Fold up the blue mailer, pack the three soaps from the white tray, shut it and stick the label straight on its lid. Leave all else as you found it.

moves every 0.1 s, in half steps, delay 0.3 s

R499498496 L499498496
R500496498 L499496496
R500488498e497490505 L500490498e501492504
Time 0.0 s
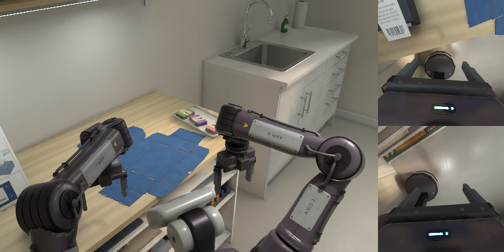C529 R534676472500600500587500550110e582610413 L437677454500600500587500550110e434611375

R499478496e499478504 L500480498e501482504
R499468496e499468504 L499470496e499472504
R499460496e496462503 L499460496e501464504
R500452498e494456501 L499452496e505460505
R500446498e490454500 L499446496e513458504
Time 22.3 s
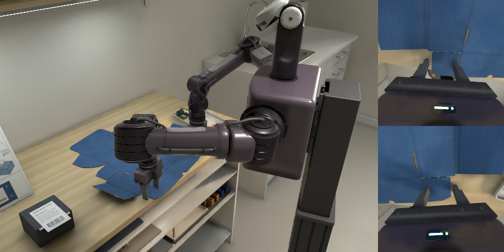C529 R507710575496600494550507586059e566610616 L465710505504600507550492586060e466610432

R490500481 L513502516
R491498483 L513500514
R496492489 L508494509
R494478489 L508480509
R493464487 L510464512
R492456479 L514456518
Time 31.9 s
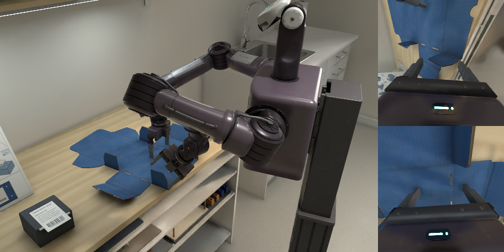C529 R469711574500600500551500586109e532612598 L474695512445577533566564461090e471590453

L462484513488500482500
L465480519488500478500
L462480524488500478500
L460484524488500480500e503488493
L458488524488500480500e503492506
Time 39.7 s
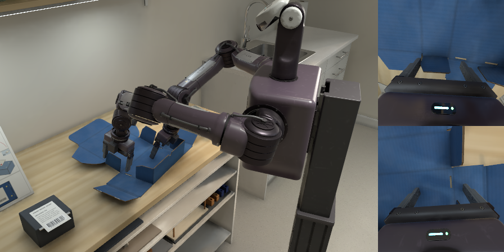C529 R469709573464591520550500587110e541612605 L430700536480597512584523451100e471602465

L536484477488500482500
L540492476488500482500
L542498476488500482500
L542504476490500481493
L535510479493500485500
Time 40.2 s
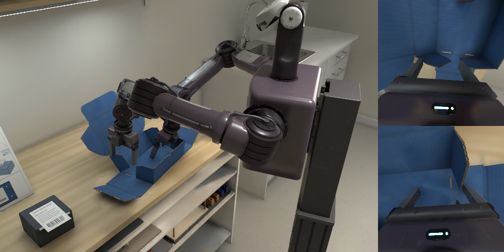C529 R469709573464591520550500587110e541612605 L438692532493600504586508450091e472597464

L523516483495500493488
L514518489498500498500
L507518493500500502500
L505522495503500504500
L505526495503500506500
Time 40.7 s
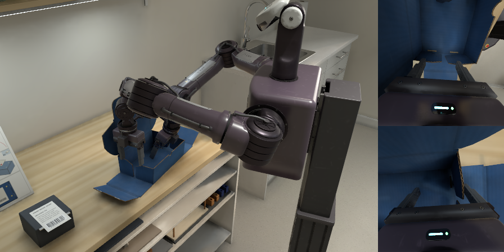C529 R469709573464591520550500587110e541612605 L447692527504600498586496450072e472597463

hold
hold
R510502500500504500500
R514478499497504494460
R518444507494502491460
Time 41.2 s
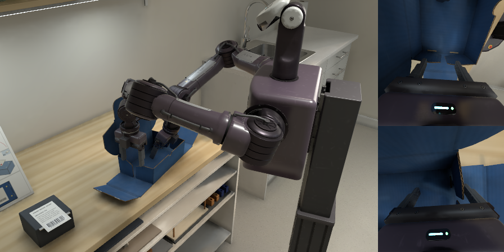C529 R469709573464591520550500587110e541612605 L447692526501600500587500450072e471597461

R522418520489502486460
R529420535484500483500e545460522
R534430549481498483500
R539450558479498486460
R543470565477500486460 L507528495500500500509
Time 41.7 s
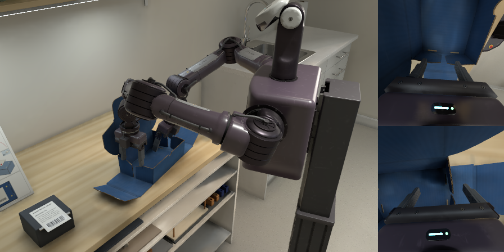C529 R473699575473595516551500586110e545608607 L447692527500600500587500450071e471596460

R546488571478498490460 L505528495
R546504573480498494460 L502528498
R546516573483500495460e551512513
R544524573485500497460e547510509
R542526573485498499473e540512507
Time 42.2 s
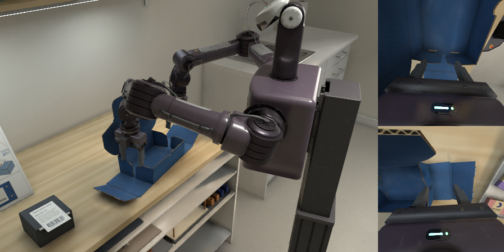C529 R484687592485599495550512586056e564605615 L447692527499600501587501450075e471596460

R542530569485498499500e529514505
R531544553490500500500
R518560531496500501500
R506564511
R497554496
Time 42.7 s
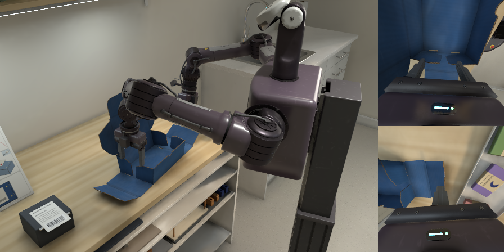C529 R497694612487597480549524584000e577608617 L446692527499600501587502450079e471596460

R491530485
R488504478
R485480476
R485462476
R485456476
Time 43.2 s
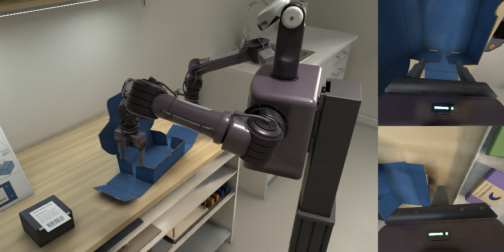C529 R499708615487597478549526583000e575613617 L446692527498600501587502450079e471596460

R485458474
R485460472e494482499
R482460471498500500516 Le502510512
R482458469496500503500
R482458469493500503536
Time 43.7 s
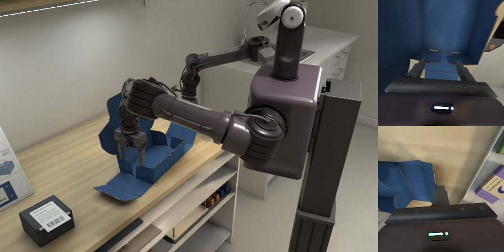C529 R495699609487597478549526583000e575610617 L446692527498600501587502450079e471596460

R482464469489500506500
R479474465485500509540
R477492464481500510533
R476508460481500510534
R474518458482500512500
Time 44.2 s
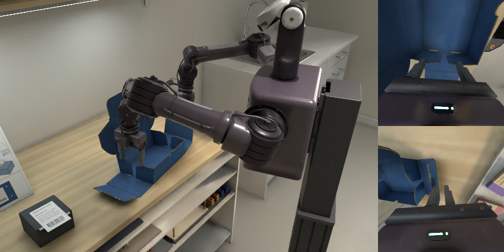C529 R490688601484595473548531582023e574607617 L446692527498600501587502450079e471595460

R473522456483500509500 L505530495497502496477
R473522452487500507500
R469518447491500506493 L503530495
R470514449498500502500 L503530495499500496500
R473510452504500499488
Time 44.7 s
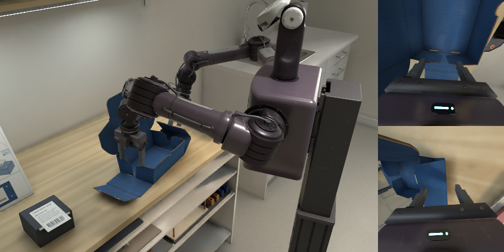C529 R484690590475587458544549575071e574611617 L446692527498600501587502450079e471595461

R471504453516502497500e456490492
R472502459526504497483e448482485
R476512472537506501500
R481526485544506504481
R487536498546506506500
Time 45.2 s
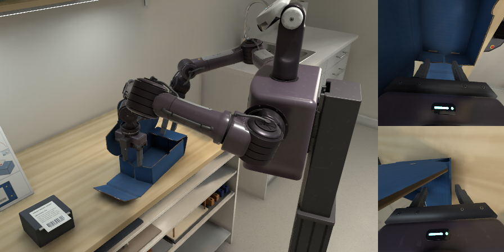C529 R476693577474587459544549576063e566612616 L447693527499600501587502450056e471596461

R486538501542506508490
R489540504538506509471
R491540506531506510500
R495536507520504508500
R500534510513502506500e487510496
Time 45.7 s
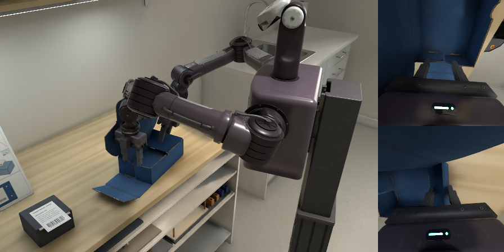C529 R472698575470595498548517586033e553610612 L447693527498600501587502450056e471596461

R501536516509502502500e493506497
R502538520509502502500
R504544520
R504548520502504498500
R508540521508504490500 L503522495498500498500
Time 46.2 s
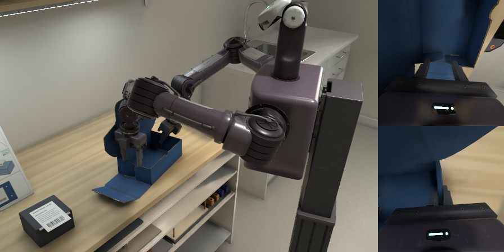C529 R471702577463591519549502587010e548609609 L446693527499600501587502450056e471596461

R513532524516504487512
R515534526517504484500
R518538529519504484500
R518548529
R517554527512506488500
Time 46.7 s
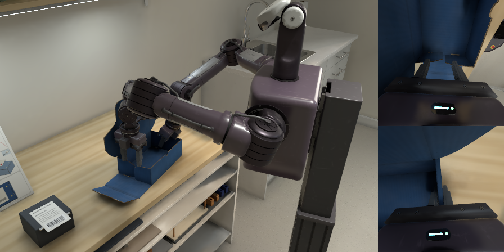C529 R471706578464590525549496587010e545611607 L446693527498600501587502450056e471596461

R512542522
hold
hold
hold
hold
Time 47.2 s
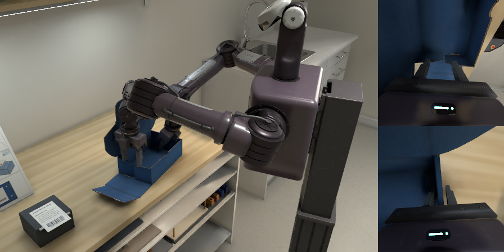C529 R472708579469590530549488586022e541612605 L446693527498600501587502450056e471596461

R505522517508500499500
R503508514508498499500
R503506514
hold
R503514514
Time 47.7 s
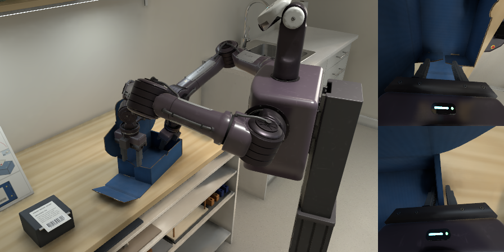C529 R472709579470591530549487586022e540612605 L446693527498600501587502450056e471596461

R502522512
R503530514e489508494
R503538514
hold
hold
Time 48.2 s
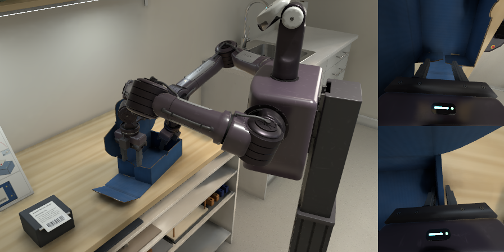C529 R472708579470590531548486587022e540612604 L446693527498600501587502450056e471596461

hold
R499528506501502504512 L499492476499480494460
R496518501493502507500 L494468448500458492460
R494516501 L479466431506440491460
R497516505503502506500 L469482422508428490500
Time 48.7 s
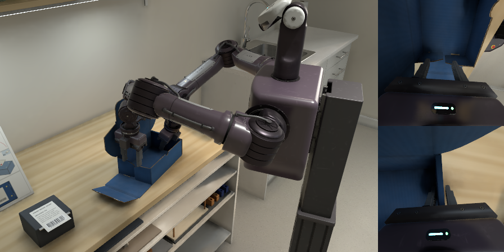C529 R472709579470591530547487587022e540612604 L446693527498600501587502450056e471596461

L459504422508424486460
L454516431507424484472
L453520434507422482500
L453520434507422482500
L453520434507424482500e503526451
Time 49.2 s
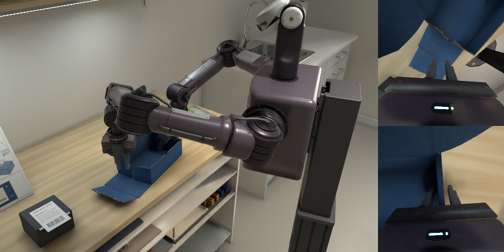C529 R471708579468591526548492587034e542612606 L440688509506600507600494505016e467598440

L455524437505426483500
L466538451501434485500
L482556469499448486500
L493564487499470492500
L501562504
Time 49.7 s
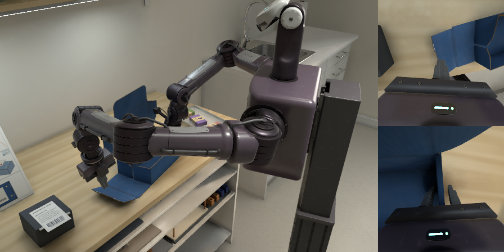C529 R471708579468591526548492587034e542612606 L427694491512597520568477570000e467606424

L509538517
L512508522
L513480524
L514462522500500500500
L514456522
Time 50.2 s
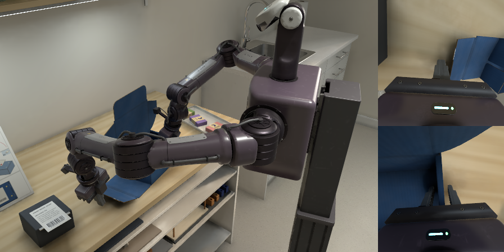C529 R471708578468591526548492587034e542612606 L425708488513596523546474585000e467615424

L515458524
L515460528e499476515
L516460530500500500516
L516460530504500497500
L516460532507500497536
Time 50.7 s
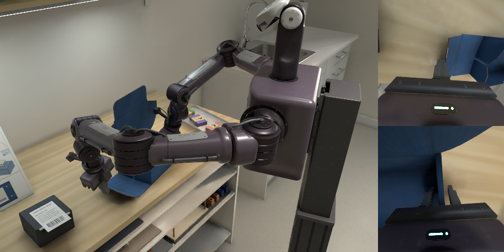C529 R471708579468591526548492587034e542612606 L428699494513597523546474585000e467612424

L516464532511500494500
L519472533515500491540
L521492537519500490540
L522510539520500490540
L524518542519500490530
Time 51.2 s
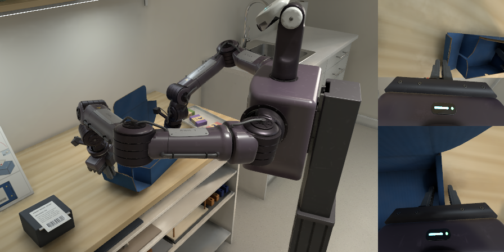C529 R471708578468591526548492587034e542612606 L433688502515595527546469583013e467608425

L525522546517500491500
L528522550513500491500
L528520552509500494492
L528514550504500499500
L527510546496500503488e495500536
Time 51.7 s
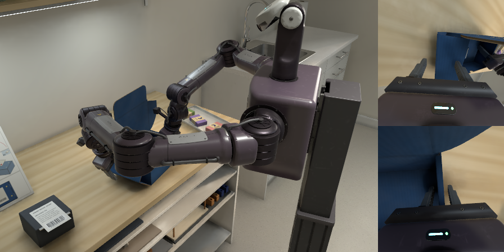C529 R471708578468591526548492587034e542612606 L439690513524587543542451576072e467614424

L525504546490500512500
L521502547484498521495
L513512534481494530500
L502526522483494538481
L494534509482494542500
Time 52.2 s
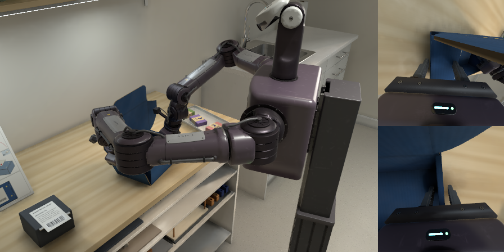C529 R471708578468591526548492587034e542612606 L446693527522587544543451576060e466617432

L494540513486494541490
L492546514489494539470
L492546510493496530500e501510528
L497538505497498519500
L498536500500498510500
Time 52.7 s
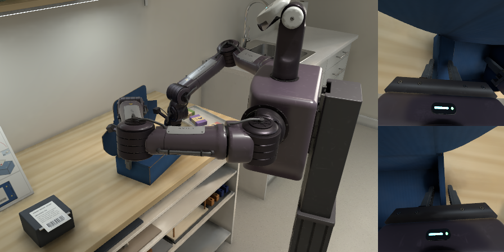C529 R471708578468591526548492587034e542612606 L446698530486595527549483585034e465614442

L495538497500498508500
L490540492499498506500
L492546491498498502500
L492552491
L491548487490496502500
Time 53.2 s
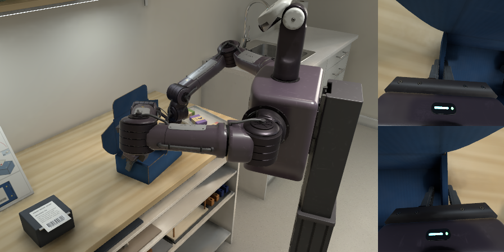C529 R471708578468591526548492587034e542612606 L443702530464591522549499587010e466614445

L490538481481496506511
L490534478477496506500
L487532474477494508500
L487532474481494506500
L488524482
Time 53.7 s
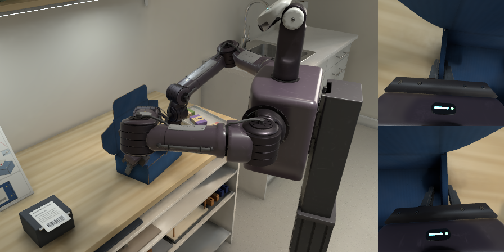C529 R471708578468591527548492587034e542612605 L442705530460590520550504586011e466615448

L489524484
L489530484e505508517
L489536484
L489542484
L489542484
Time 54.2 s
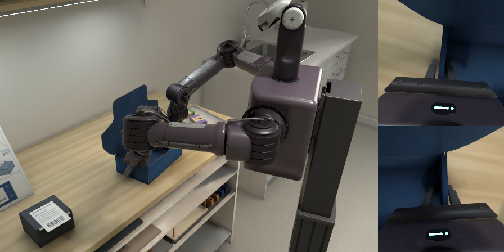C529 R471708579468591527548492587034e541612605 L442708528458590512550512586022e467616452

L489540484493496503500
hold
hold
R503506504503504504500 L493518493500500500512
R505490503502508502500 L498496502507504497500
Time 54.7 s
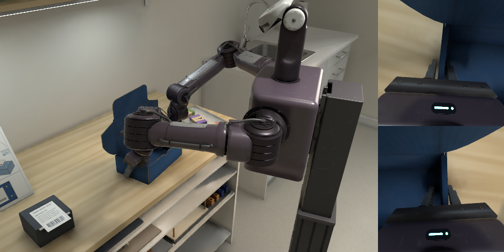C529 R471708578468591527548492587034e541613605 L442708528458590512550512586022e467616453

R508468499500502500500 L504470501506508497500
R515446493496494499500 L513448493501510496500
R523436492494490499500 L522434490499510496500e499464482
R525438491495490497500 L524436489499510494500e501462482
R519440492495490495500 L519440490499510492500
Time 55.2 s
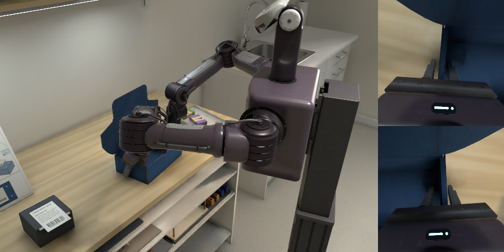C529 R471706579469591527550491586034e542612606 L441707529463592516553507584034e466615449

R517442495493486493530e526472509 L514442489498514490506
R531440510495474493500 L506440489500532492500
R551440531497460493500 L500436488502550491500
R570452546497456493500 L497444484503558493500
R578470554499456492500 L494456479505558495500
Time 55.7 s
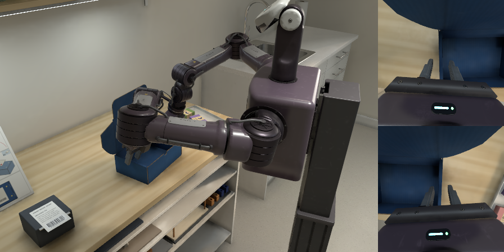C529 R477689577470594518540495591034e551604610 L447689527471594519563504578040e466605443

R581490560500452492500 L490466471508558499500
R579504560504448491500 L485474464510560500500e510492447
R580512558506444489500 L483482454511560502500
R580516558504442489500 L480484447513558504500
R580522558502448489500 L476490437517556505500
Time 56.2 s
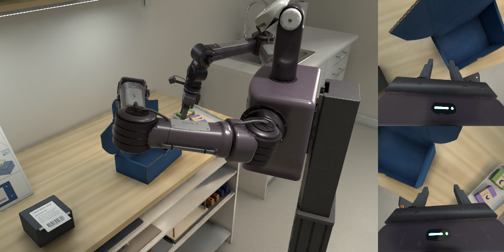C529 R495678590472596504500496600064e581605617 L445675522489594533593498536040e468600427

R580530558502456491500 L476492437517552505500
R576534557501464494500 L486498458511532504500
R574538555499470494500
R572546556499470494500
R565548551499468494500 L502500500
